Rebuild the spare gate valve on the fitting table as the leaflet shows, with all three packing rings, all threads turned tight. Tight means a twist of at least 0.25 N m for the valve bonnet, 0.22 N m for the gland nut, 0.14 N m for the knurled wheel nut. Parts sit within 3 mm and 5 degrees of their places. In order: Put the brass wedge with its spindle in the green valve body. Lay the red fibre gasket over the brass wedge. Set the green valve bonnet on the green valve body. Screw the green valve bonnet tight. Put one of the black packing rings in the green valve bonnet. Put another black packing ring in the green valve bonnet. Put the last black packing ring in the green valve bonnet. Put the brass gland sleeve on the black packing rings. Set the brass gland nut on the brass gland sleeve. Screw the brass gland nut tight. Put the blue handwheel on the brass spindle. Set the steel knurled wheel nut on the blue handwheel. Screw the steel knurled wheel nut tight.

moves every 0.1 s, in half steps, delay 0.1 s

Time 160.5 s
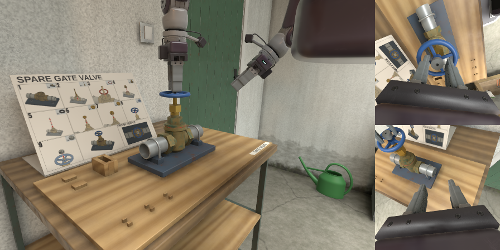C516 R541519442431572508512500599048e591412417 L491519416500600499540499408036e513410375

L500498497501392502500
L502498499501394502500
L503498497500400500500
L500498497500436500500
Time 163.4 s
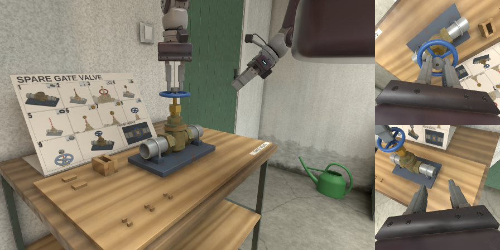C516 R541519442431572508512500599048e591412417 L491519416500600499400500501025e514410374

L500500497500608500500
L500500497500608500500
L500500497500608500500
L500500497500608500500
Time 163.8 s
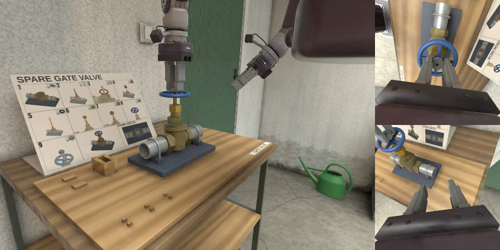C516 R541519442431572508512500599048e591412417 L491519416500600499430500571025e514410374

L500500497499608498500
L500500497499606498500
L500500497500606500500
L500500497500600500500
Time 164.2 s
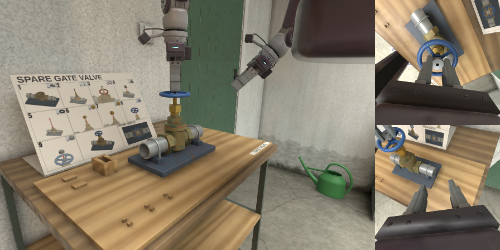C516 R541519442431572508512500599048e591412417 L491519416500600499501501600025e514411374

L500500497500564500500
L500500497500524500500
hold
L500500497500500500500
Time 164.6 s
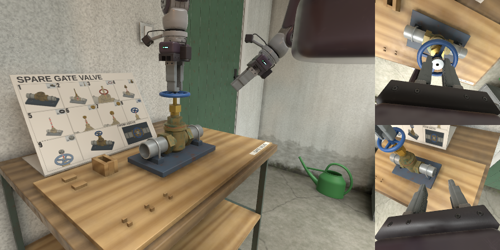C516 R541519442431572508512500599048e591412417 L491519416500600499547501588025e514411374

hold
L500500497500498500511
hold
L500498497500492500500
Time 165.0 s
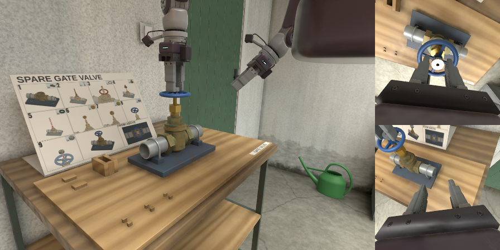C516 R541519442431572508512500599048e591412417 L491519416500600499547501588036e514411374

L500498497500456500500
L502498499500416500500
L502498499500398500500
L500498497500394500500
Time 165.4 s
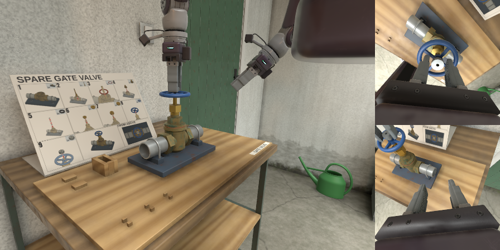C516 R541519442431572508512500599048e591412417 L491519416500600499508501600036e514411374

L500498497501392502500
L500498497501392502500
L502498496500394500500
L500498497500394500500
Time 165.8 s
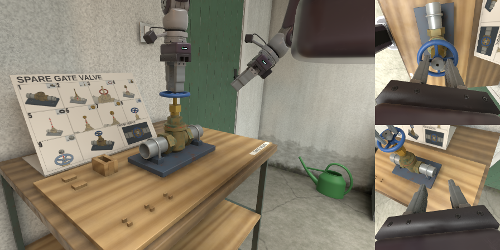C516 R541519442431572508512500599048e591412417 L491519416500600500436500577036e514411374

L500498497500392500500
L502498499500392500500
L500498497500392500500
L500498497500392500500
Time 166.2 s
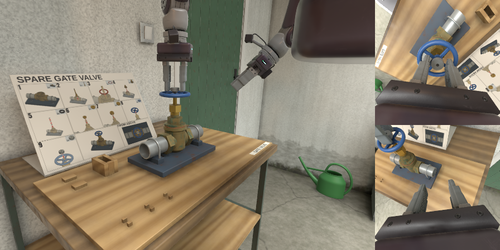C516 R541519442431572508512500599048e591412417 L491519416500600499400500508036e514411374

L500498497500394500500
L500498497500394500500
L500500497500392500500
L500500497500392500500
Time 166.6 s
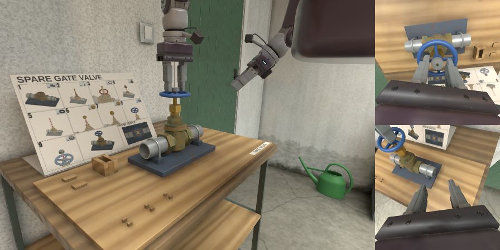C516 R541519442431572508512500599048e591412417 L491519416500600499423499436036e514411374

L502498496500394500500
L502498499501394502500
L502498499501392502500
L500498497500392500500
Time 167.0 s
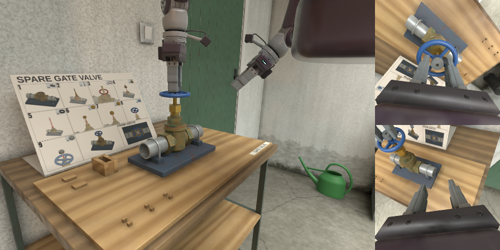C516 R541519442431572508512500599048e591412417 L491519416500600499491499400036e514411374

L500498497500392500500
L500498497501394502500
L502498499501394502500
L502498499500392500500
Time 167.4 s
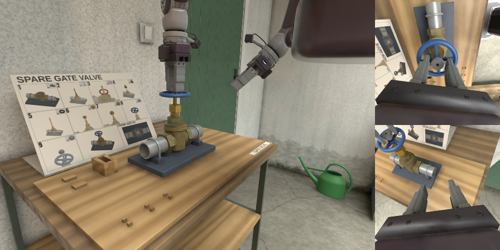C516 R541519442431572508512500599048e591412417 L491519416500600499564499423036e514411374

L500498497500392500500
L500498497501400502500
L500498497501436502500
hold
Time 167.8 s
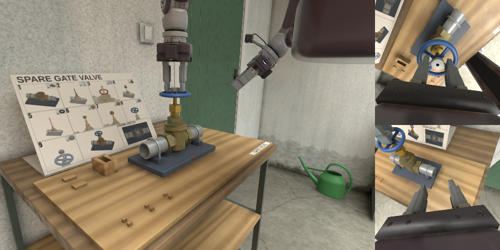C516 R541519442431572508512500599048e591412417 L491519416500600499599500486036e514411374

hold
L500498497500500500477
hold
hold
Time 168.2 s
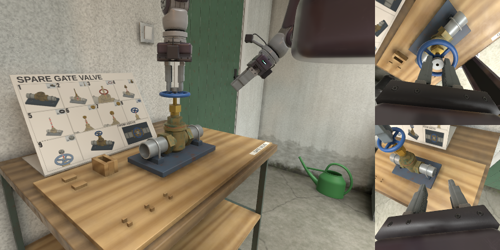C516 R541519442431572508512500599048e591412417 L491519416500600499600500491025e514411374

hold
L500498497500508500500
L500498497500544500500
L500498497500584500500
L502498499500604500500
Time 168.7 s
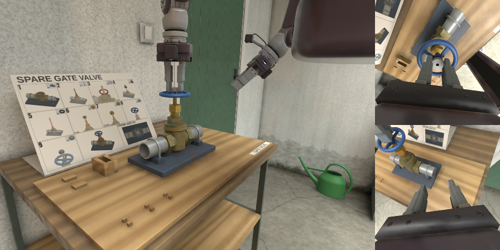C516 R541519442431572508512500599048e591412417 L491519416500600499595500470025e514411374

L502498499500606500500
L500498497502606499500
L502498496500608497500
L502498496499608498500
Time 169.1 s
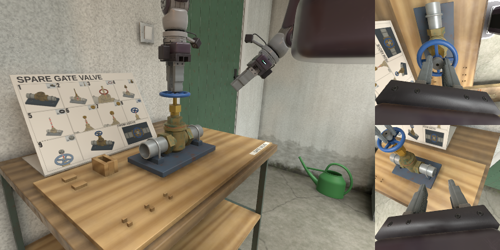C516 R541519442431572508512500599048e591412417 L491519416500600500547499412025e514411374

L502498496500608500500
L502498496500608500500
L500500497500606500500
L500500497500606500500
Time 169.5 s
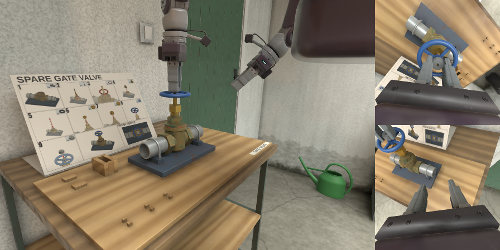C516 R541519442431572508512500599048e591412417 L491519416500600500470500405025e514411373

L500500497500608500500
L500500497498608501500
L500500497498608501500
L500500497500608500500
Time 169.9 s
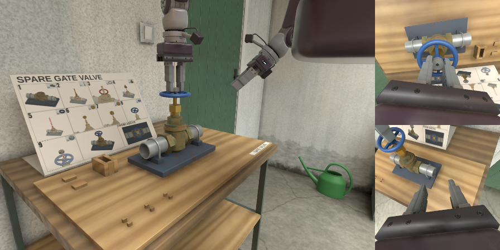C516 R541519442431572508512500599048e591412417 L491519416500600499411500454025e514411374

L500500497500606500500
L500500497500606500500
L500500497500608500500
L500500497500608500500
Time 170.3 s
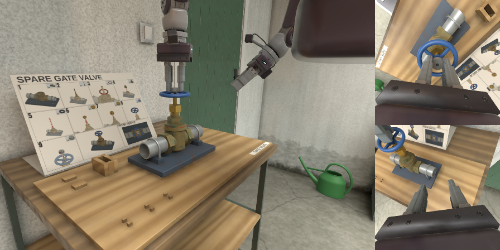C516 R541519442431572508512500599048e591412417 L491519416500600499404500529025e514412374

L500500497500608500500
L500500497500608500500
L500500497500606500500
L500500497500606500500
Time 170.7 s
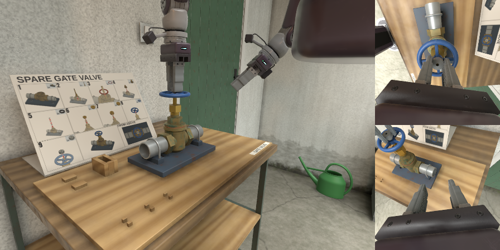C516 R541519442431572508512500599048e591412417 L491519416500600499454501589025e514412374

L500500497500608500500
L500500497500608500500
L500500497500600500500
L500500497500564500500
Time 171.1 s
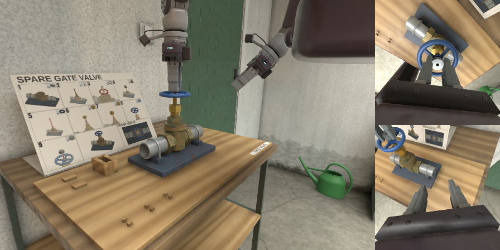C516 R541519442431572508512500599048e591412417 L491519416500600499529501596025e514412373

L500500497500524500500
hold
hold
L500500497500500500512
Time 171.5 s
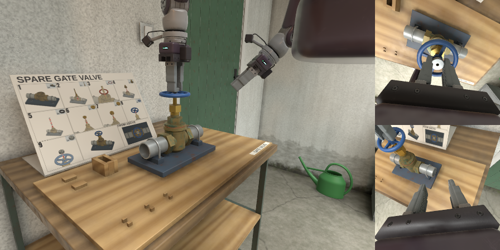C516 R541519442431572508512500599048e591412417 L491519416500600499547501588025e514412373

hold
hold
hold
L502496499500492500500
L500498497500456500500
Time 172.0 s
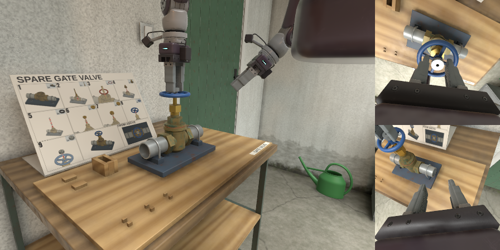C516 R541519442431572508512500599048e591412417 L491520416500600499547501588037e514412374

L500498497500416500500
L500498497500396500500
L500498497501394502500
L500498497501394502500
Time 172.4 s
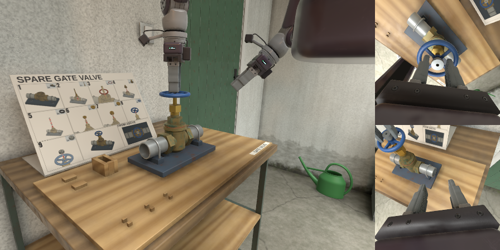C516 R541519442431572508512500599048e591412417 L491519416500600499499501600037e514412373

L503498497500392500500
L503498497500392500500
L500500497500392500500
L500500497500394500500
